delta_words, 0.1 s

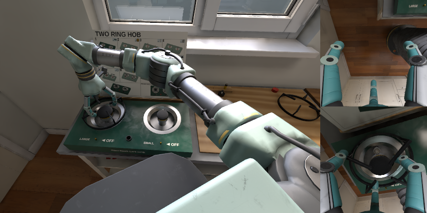R -259 450 406, 0 100 0, 66 0 -75, 107, tips 0 -72 147, 46 32 148, -45 33 147. L -500 275 118, 0 100 0, 90 0 43, 142, tips 0 82 147, 71 -41 147, -71 -41 147. Base. Head -25 49. Camera 562, 0 75 66, 100 0 0

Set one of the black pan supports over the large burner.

R down 13 tipaway 0 close 14t500515502i494490500m506490500 L right 0 tipaway 0 B500500500
